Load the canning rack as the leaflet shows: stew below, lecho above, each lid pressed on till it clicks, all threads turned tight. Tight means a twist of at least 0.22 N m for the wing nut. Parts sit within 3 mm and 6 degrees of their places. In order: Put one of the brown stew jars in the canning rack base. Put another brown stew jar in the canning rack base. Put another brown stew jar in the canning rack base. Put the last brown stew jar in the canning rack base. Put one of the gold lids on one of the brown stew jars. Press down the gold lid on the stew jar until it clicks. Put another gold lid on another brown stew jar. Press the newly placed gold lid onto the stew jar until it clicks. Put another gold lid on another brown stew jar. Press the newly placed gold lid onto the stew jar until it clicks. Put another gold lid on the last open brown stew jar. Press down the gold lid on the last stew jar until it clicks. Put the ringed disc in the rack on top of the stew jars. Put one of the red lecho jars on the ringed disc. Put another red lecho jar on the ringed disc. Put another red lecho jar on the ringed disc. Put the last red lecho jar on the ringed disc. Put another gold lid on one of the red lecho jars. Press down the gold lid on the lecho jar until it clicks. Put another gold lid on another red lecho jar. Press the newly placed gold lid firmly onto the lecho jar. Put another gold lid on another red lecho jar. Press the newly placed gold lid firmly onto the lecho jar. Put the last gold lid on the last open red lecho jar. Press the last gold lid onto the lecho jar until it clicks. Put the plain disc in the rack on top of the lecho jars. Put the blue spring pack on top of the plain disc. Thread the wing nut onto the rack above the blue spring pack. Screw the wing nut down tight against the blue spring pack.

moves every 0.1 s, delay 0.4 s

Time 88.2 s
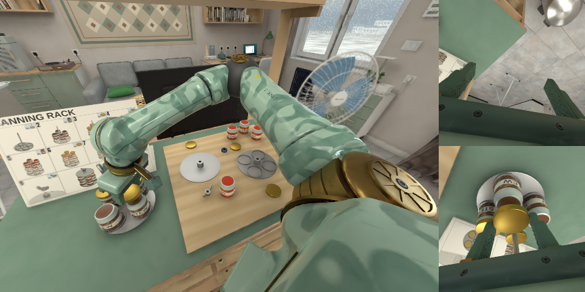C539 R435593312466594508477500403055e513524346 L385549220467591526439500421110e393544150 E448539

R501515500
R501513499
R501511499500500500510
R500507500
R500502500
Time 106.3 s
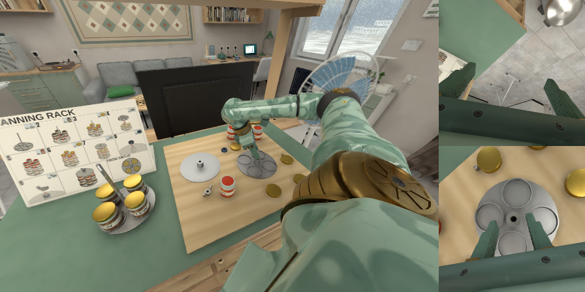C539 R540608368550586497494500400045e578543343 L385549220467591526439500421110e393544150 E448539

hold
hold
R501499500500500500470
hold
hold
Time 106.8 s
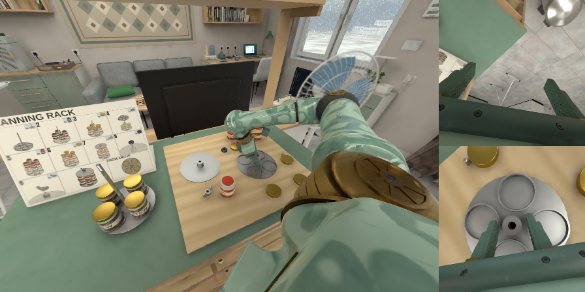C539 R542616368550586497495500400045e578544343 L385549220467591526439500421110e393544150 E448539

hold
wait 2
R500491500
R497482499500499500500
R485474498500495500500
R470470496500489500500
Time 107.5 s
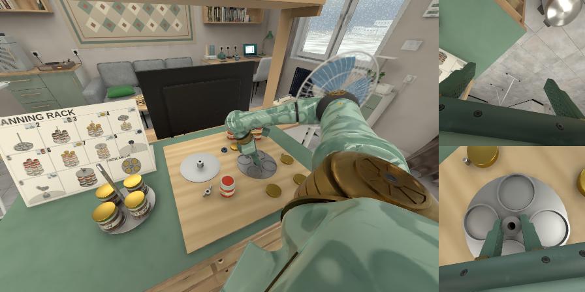C539 R542616368550586497495500400028e578544343 L385549220467591526439500421110e393544150 E448539

R458470495500485500500e473484514
R452473494500482500500e464482515
R450474494500481500500
R450476491500479500500
R450476489500478500500
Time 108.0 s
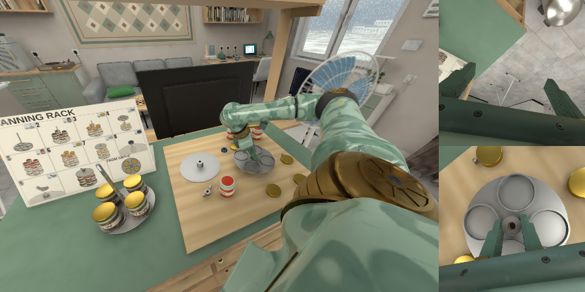C539 R534605367550587503506500400028e573540346 L385549220467591526439500421110e393544150 E448539

R450476487500476500500
R451476486500475501500
R450476484500473501500
R450476482500472500500
R451476480500472500500
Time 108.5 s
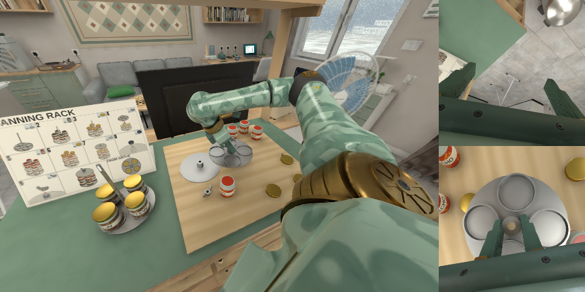C539 R507592362546586521543499410028e551531352 L385549220467591525439500421110e393544150 E448539

R452476479500472501500
R452474479500472501500
R454472478500473501500
R456471477501475500500e469487490
R457469475501476500500e470485488
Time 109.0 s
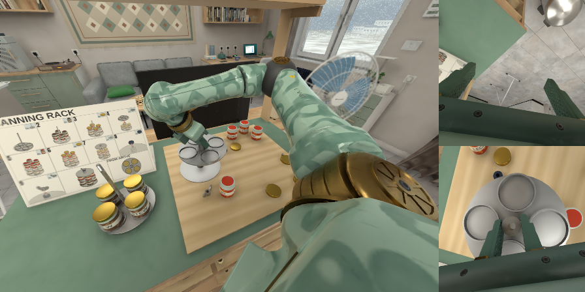C539 R481580353530587540581499442028e532525351 L385549220467591525439500421110e393544150 E448539

R458469474500479501500
R458472472500482501500
R457477471500485501500
R456486470500492501500
R456494469
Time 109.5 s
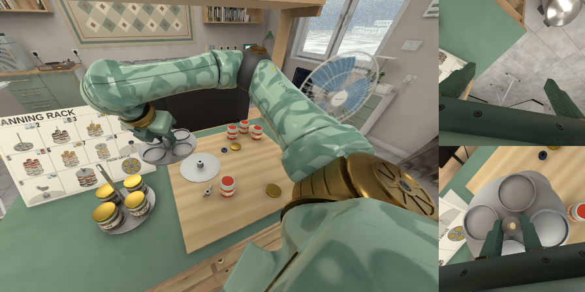C539 R456566340508587549599499486028e515519345 L385549220467591525439500421110e393544150 E448539

R459500470501501501500
R464505474501503501500e462507472
R477509483e475510482
R490511493
R498507499500501501500
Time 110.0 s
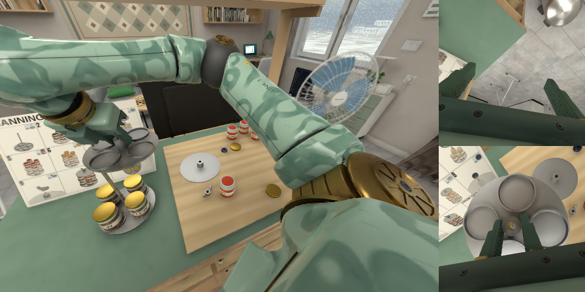C539 R433558324499587550600499503028e494515332 L385549220467591525439500421110e393544150 E448539

R501502500
hold
hold
R499499500
R498501499
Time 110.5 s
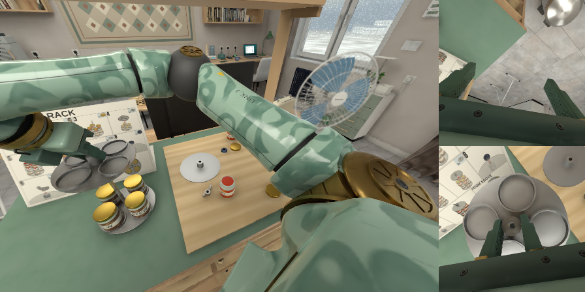C539 R424563317500587550600500500028e486519327 L384549220467591526439500421110e393544150 E448539

R498505499
R499509499
R501510499
R501510499
R501510499
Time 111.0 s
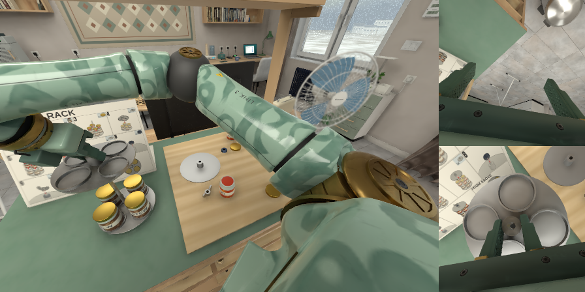C539 R423564317500587550600500500028e486520327 L385549220467591526439500421110e393544150 E448539

R501508499
R501504500
hold
hold
hold
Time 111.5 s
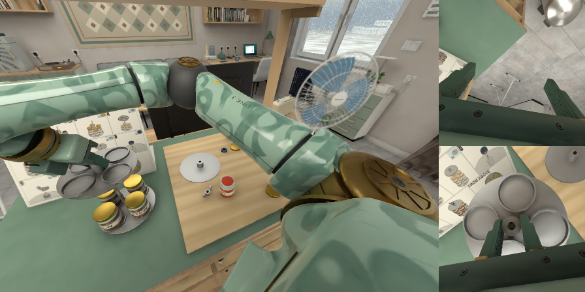C539 R423570317500587550600500500028e485524328 L385549220467591526439500421110e393544150 E448539

R501506499
R501515499
R500525500
R500533499
R501535499e499529504
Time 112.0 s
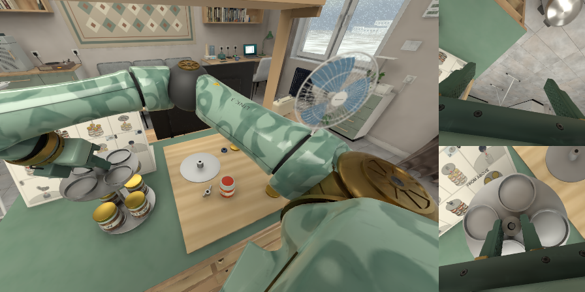C539 R423573317500587550600500500028e485525328 L384549220467591526439500421110e393544150 E448539

R501534499
R501527499
R501518499
R501513499
R501511499500499500514
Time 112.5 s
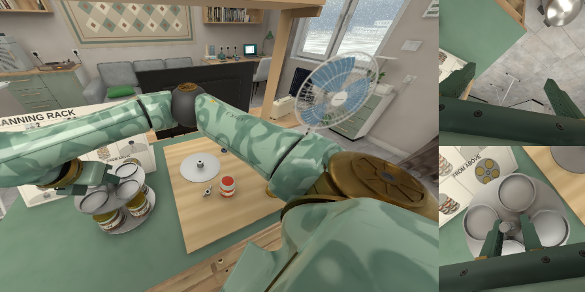C539 R423590317500587550600500500028e484538329 L385549220467591526438500421110e393544150 E448539

R501506500
R501501499500500500500
hold
hold
hold
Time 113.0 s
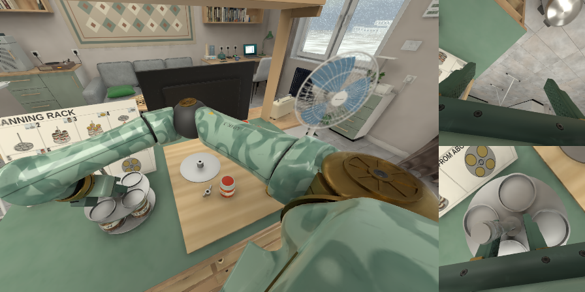C539 R423597317500586550600500500042e484544329 L385549220467591526439500421110e393544150 E448539

R501490497
R502479494499500500500
R508468489498497500500
R517464485496494500500
R529473485493490499500
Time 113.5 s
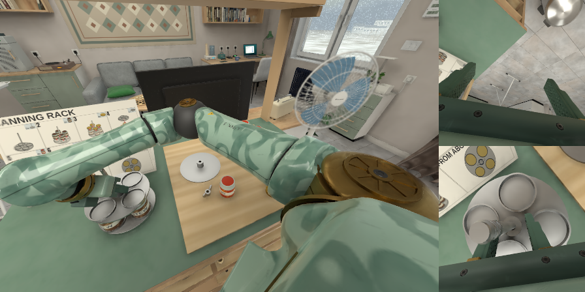C539 R423595317500586550600500500042e484542329 L385549220467591526438500421110e393544150 E448539

R538486486490486499532e530496525
R543494489489485498500e535507528
R546497493488485497500
R546498500487485495500
R548497506487486494500
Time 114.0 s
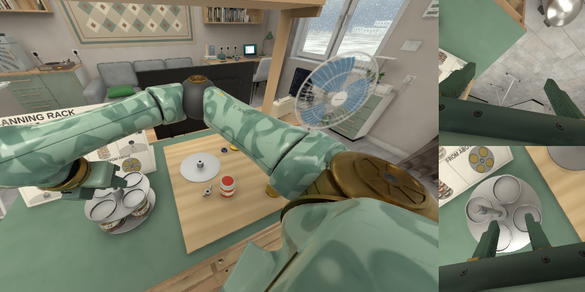C539 R434583310493591541599501515043e492533336 L385549220467591526438500421110e393544150 E448539

R549496513487487494500
R549496518487487493500
R549497522487487492500
R548498523488486492500
R548499524489485492500
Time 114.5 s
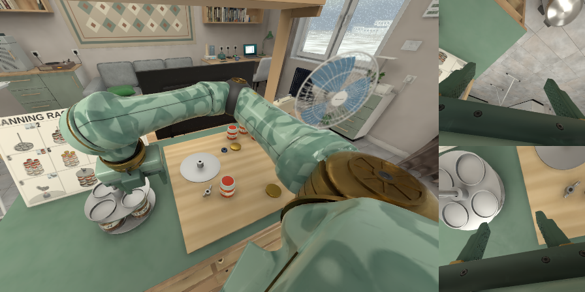C539 R459581311492598518591501541074e517538349 L385549220467591526438500421110e393544150 E448539

R548503524490485492500
R548513523492487492500
R546524521494489493500
R542535516495493495500
R537540511497496496500
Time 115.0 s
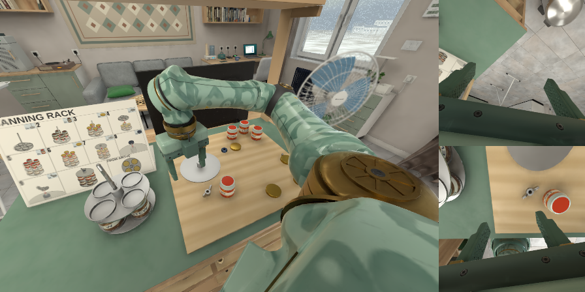C539 R484580323503600496577501563074e547543353 L385549220467591526438500421110e393544150 E448539

R528533506499497497500
R518522504
R509511502
R504503501500500500500
R501500500
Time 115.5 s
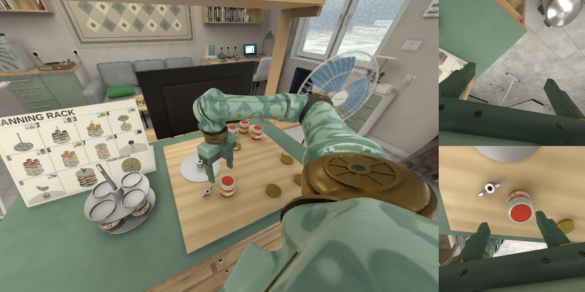C539 R504597331512599488569500573074e569547347 L385549220467591526438500421110e393544150 E448539

hold
hold
hold
R501507499
R501515498
R501521498
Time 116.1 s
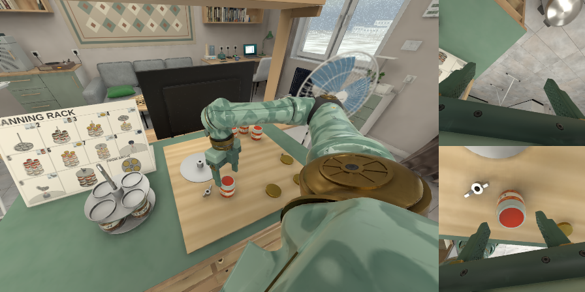C539 R507600332512599488569500573074e572547346 L385549220467591526439500421110e393544150 E448539

R502523498
R502521498
R501517499
R501509500
hold
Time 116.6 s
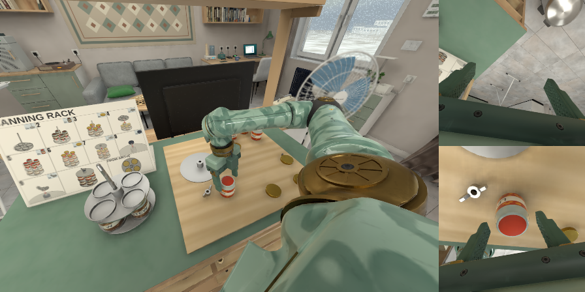C539 R507608331513598488569500573074e572550346 L385549220467591526439500421110e393544150 E448539

R500499500500500500500
R500499499500500500467
hold
hold
hold
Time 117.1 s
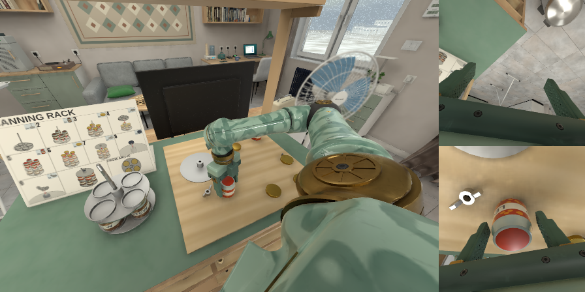C539 R507613331513598488568500573074e572551346 L385549220467591526439500421110e393544150 E448539

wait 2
R500492500
R498484499
R488478494
R475477488
R463481484500501500500
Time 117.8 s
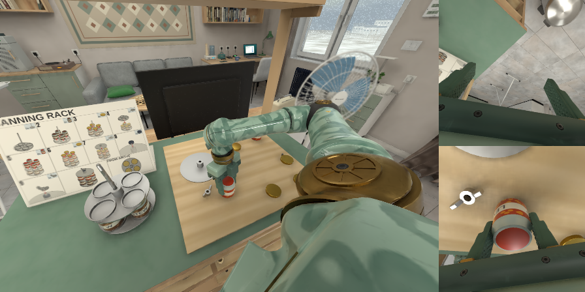C539 R507612330513598488569500573054e572551346 L385549220467591526439500421110e393544150 E448539

R456484482
R452484484
R451483488
R451481495
R452480501
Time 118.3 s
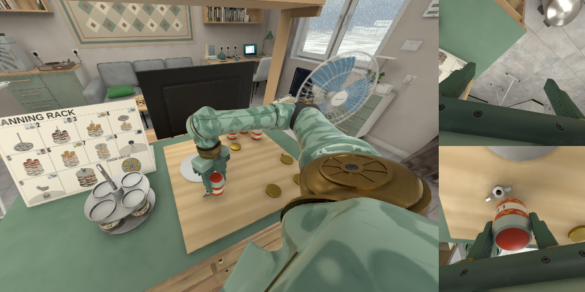C539 R493602324513598488569500572054e555553351 L385549220467591526439500421110e393544150 E448539

R453479507499499501500
R454478512500498501500
R455477514500498501500
R455476515500498501500
R455477514501498501500
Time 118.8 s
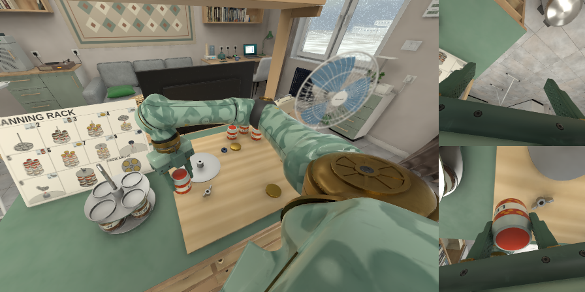C539 R466592323513598488569500573054e527550352 L385549220467591526439500421110e393544150 E448539

R454477513501498501500
R454477509
R454480505500499501500
R453491497
R455505488501501501500
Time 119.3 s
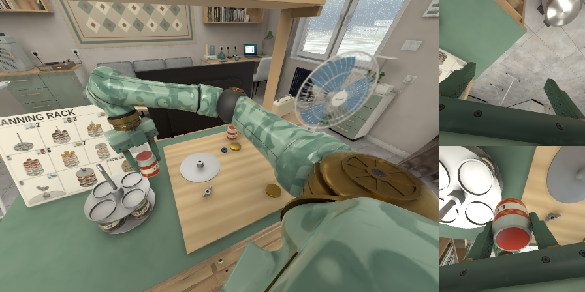C539 R442580330514598488566500575054e505541345 L385549220467591525439500421110e393544150 E448539

R461519480501502501500
R468527476501503501500
R478525481
R486517488500502501500
R493509494
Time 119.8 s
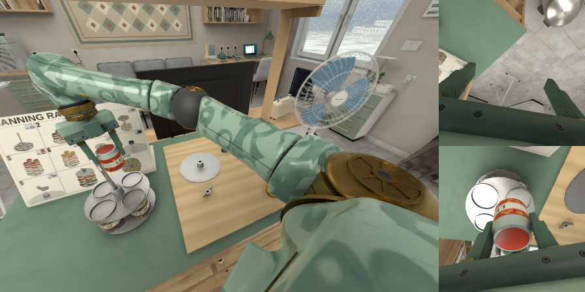C539 R416580324514598488567500574054e481538326 L385549220467591525439500421110e393544150 E448539

hold
hold
hold
hold
R501506499
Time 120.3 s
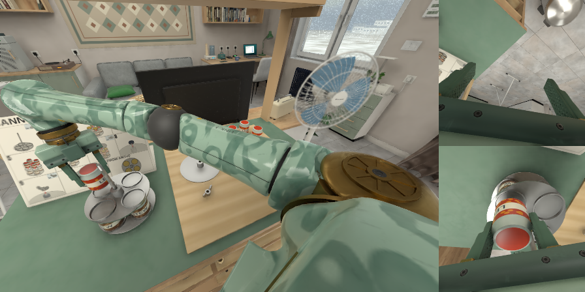C539 R410586319513598488569500573054e475542318 L385549220467591526439500421110e393544150 E448539

R501512499e502505503
R501514500e502506502
R501513500500500500514e501506501
R501508499
hold
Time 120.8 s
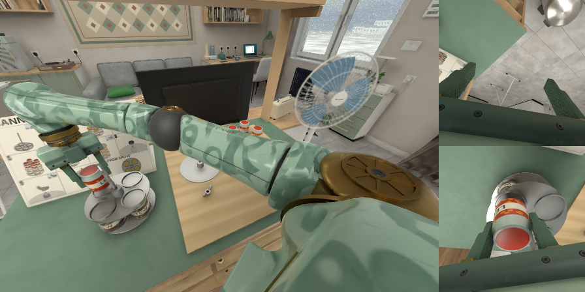C539 R410589319513598488569500573054e475543319 L385549220467591526438500421110e393544150 E448539

hold
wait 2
R500490501
R500479502
R504470506500503500500
R511467512500506500506
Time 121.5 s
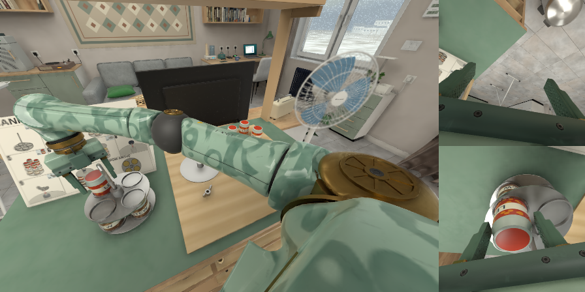C539 R411593319513598488569500573068e476545319 L385549220467591526439500421110e393544150 E448539

R523472523500512500500
R533480531500517500500
R539488534499520500500
R541492535499521500500
R542496535500521499500
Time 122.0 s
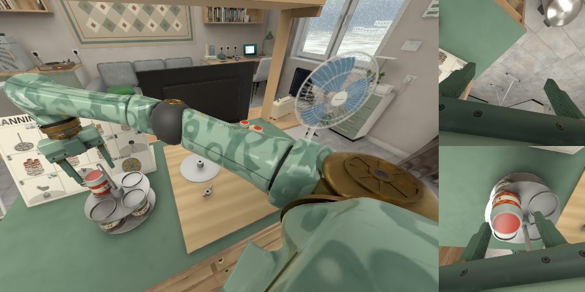C539 R413580323512599487573500568074e480538325 L385549220467591526438500421110e393544150 E448539

R542499536500522499500
R541502536499522499500
R541504537499522500500
R541506537500522500500
R541507536500523499500
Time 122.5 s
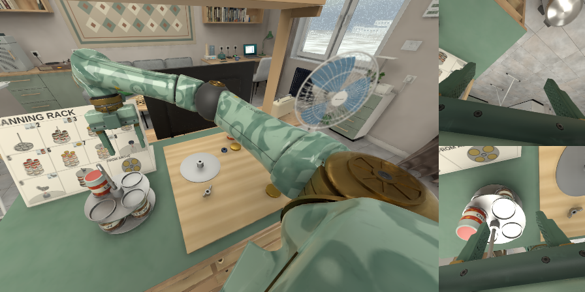C539 R434575342506599484593500537074e504537344 L385549220467591526438500421110e393544150 E448539

R540508536500522499500
R539510536500522500500
R539511537500523500500
R539511536500522499500
R538511535500522499500
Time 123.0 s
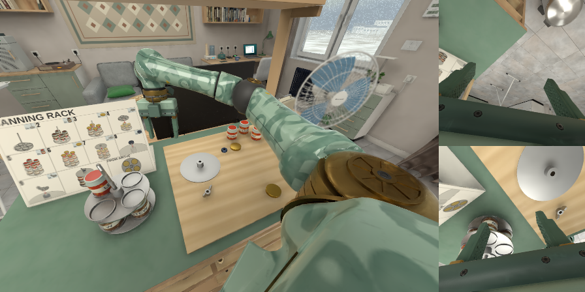C539 R455578362499598483600500496074e526539352 L385549220467591526438500421110e393544150 E448539

R539512535500522500500
R539513535501522500500
R540513536501522500500
R540513535500522500500e519501498
R540514534500522500500e516501498
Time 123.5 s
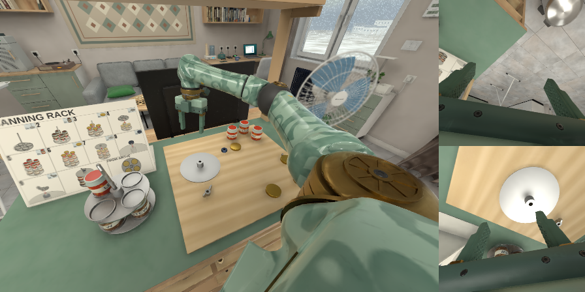C539 R478585383492598484588500452074e543542353 L385549220467591526438500421110e393544150 E448539

R541514534501523500500e515502498
R541515533501522499500
R541515533501522499500
R538515531501521500500
R530512525501517500500
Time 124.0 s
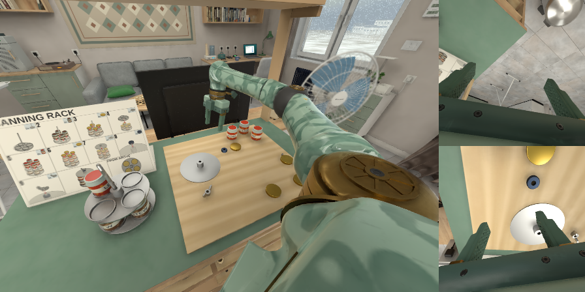C539 R497592401486598488564500423074e553544352 L385549220467591526438500421110e393544150 E448539

R520508517501511500500
R509503509500506500500
hold
hold
R500500499
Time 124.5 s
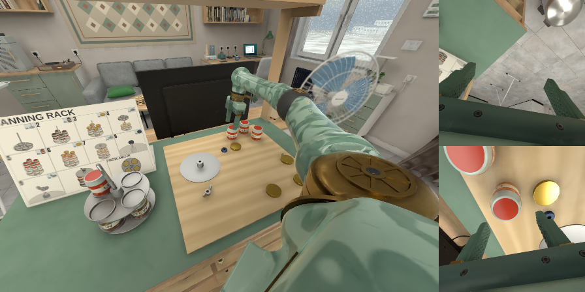C539 R516600416483598494532500405074e552545352 L385549220467591526439500421110e393544150 E448539

hold
hold
R498506499
R497514499
R497521498
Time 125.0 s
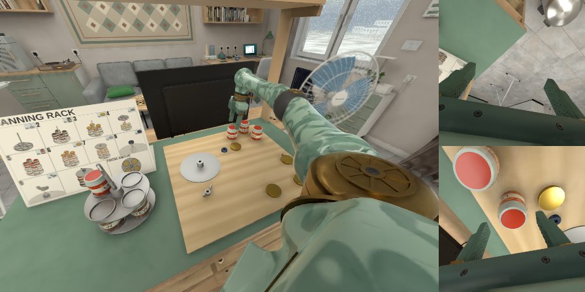C539 R518600418483598494529500404074e551546352 L385549220467591526439500421110e393544150 E448539

R497523498
R498520499
R499516499501500500500
R499509499
hold
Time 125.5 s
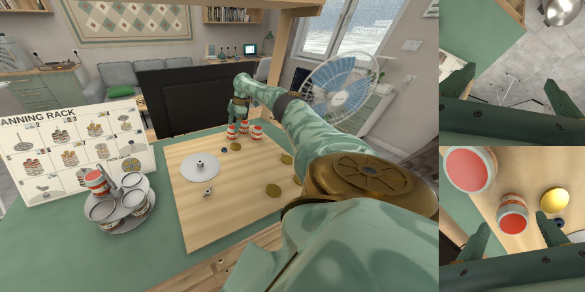C539 R516607417483598494529499404074e551549352 L385549220467591526439500421110e393544150 E448539

hold
R501499500500500500467
hold
hold
hold
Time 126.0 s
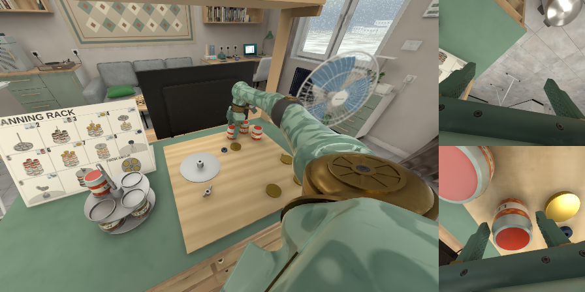C539 R516613417483598495529500404074e550551352 L385549220467591526439500421110e393544150 E448539

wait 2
R500491500
R498483498
R490479490500498500500
R480478480500496500500
R471479472500495500500e514489498
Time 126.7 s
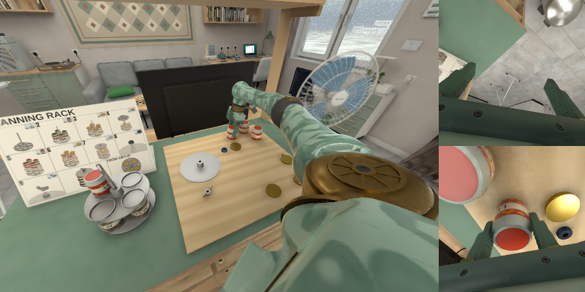C539 R516613417484599495529500404054e550550352 L385549220467591526439500421110e393544150 E448539

R465483466499494500500
R462486463499494501500
R462487463499494501500
R462488462499495500500
R462489462499495500500
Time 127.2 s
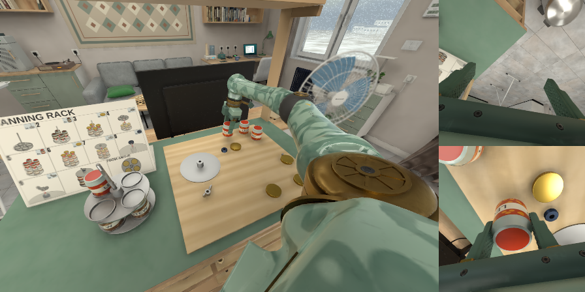C539 R506603408484599495534501406054e557546351 L385549220467591526439500421110e393544150 E448539

R462490462500496501500
R461490461500496501500
R462491462e482494503
R462492462499498500500
R463492462499498500500
